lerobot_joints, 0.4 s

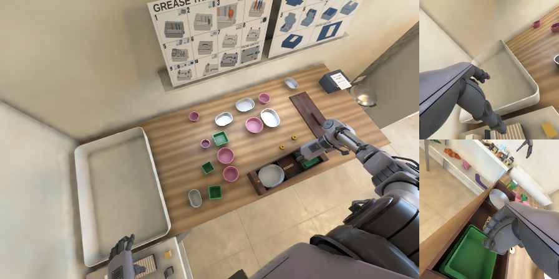R joints -19 54 63 99 -75 -125, 167 -577 858, -2 -3 -100, 8 100 -3, 9, tips 14 34 124, 21 58 125, 5 58 125, -12 42 57, -28 40 52. L joints -52 0 139 0 -43 0, 224 271 1000, 12 0 -99, -99 0 -12, 96, tips 15 12 123, 26 -105 124, 5 -106 125, -16 -106 122, -40 -102 103. Torso joints 642. Base. Head -31 68. Camera 209 -30 1731, 33 -20 -92, -52 -85 0
{"right_j1.pos": -19.0, "right_j2.pos": 54.0, "right_j3.pos": 62.9, "right_j4.pos": 98.8, "right_j5.pos": -75.1, "right_j6.pos": -125.2, "right_grip.pos": 10, "right_thumb_x.pos": 14.2, "right_thumb_y.pos": 33.9, "right_thumb_z.pos": 123.7, "right_index_x.pos": 21.4, "right_index_y.pos": 58.0, "right_index_z.pos": 125.3, "right_middle_x.pos": 5.0, "right_middle_y.pos": 58.5, "right_middle_z.pos": 125.0, "right_ring_x.pos": -11.7, "right_ring_y.pos": 42.2, "right_ring_z.pos": 57.0, "right_little_x.pos": -27.7, "right_little_y.pos": 40.0, "right_little_z.pos": 51.8, "left_j1.pos": -51.6, "left_j2.pos": 0.2, "left_j3.pos": 138.6, "left_j4.pos": 0.0, "left_j5.pos": -42.8, "left_j6.pos": 0.1, "left_grip.pos": 100, "left_thumb_x.pos": 15.0, "left_thumb_y.pos": 12.0, "left_thumb_z.pos": 123.1, "left_index_x.pos": 25.9, "left_index_y.pos": -105.4, "left_index_z.pos": 124.4, "left_middle_x.pos": 5.0, "left_middle_y.pos": -106.2, "left_middle_z.pos": 125.3, "left_ring_x.pos": -16.1, "left_ring_y.pos": -106.3, "left_ring_z.pos": 121.7, "left_little_x.pos": -39.7, "left_little_y.pos": -102.0, "left_little_z.pos": 103.2, "t1.pos": 642.5, "forward.pos": 0.0, "left.pos": 0.0, "turn_left.pos": 0.0, "pan.pos": -31.4, "tilt.pos": 67.6}

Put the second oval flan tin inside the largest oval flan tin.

{"right_j1.pos": -23.5, "right_j2.pos": 57.7, "right_j3.pos": 67.7, "right_j4.pos": 103.3, "right_j5.pos": -72.6, "right_j6.pos": -122.9, "right_grip.pos": 15, "right_thumb_x.pos": 15.2, "right_thumb_y.pos": 31.5, "right_thumb_z.pos": 124.5, "right_index_x.pos": 22.1, "right_index_y.pos": 61.2, "right_index_z.pos": 125.6, "right_middle_x.pos": 5.0, "right_middle_y.pos": 61.8, "right_middle_z.pos": 124.4, "right_ring_x.pos": -11.5, "right_ring_y.pos": 40.5, "right_ring_z.pos": 65.8, "right_little_x.pos": -27.5, "right_little_y.pos": 38.3, "right_little_z.pos": 58.9, "left_j1.pos": -51.6, "left_j2.pos": 0.0, "left_j3.pos": 138.6, "left_j4.pos": 0.1, "left_j5.pos": -42.9, "left_j6.pos": -0.2, "left_grip.pos": 100, "left_thumb_x.pos": 15.0, "left_thumb_y.pos": 11.9, "left_thumb_z.pos": 123.1, "left_index_x.pos": 25.9, "left_index_y.pos": -105.4, "left_index_z.pos": 124.4, "left_middle_x.pos": 5.0, "left_middle_y.pos": -106.2, "left_middle_z.pos": 125.3, "left_ring_x.pos": -16.1, "left_ring_y.pos": -106.3, "left_ring_z.pos": 121.7, "left_little_x.pos": -39.7, "left_little_y.pos": -102.0, "left_little_z.pos": 103.2, "t1.pos": 642.5, "forward.pos": -0.2, "left.pos": 0.0, "turn_left.pos": 0.0, "pan.pos": -31.2, "tilt.pos": 67.6}
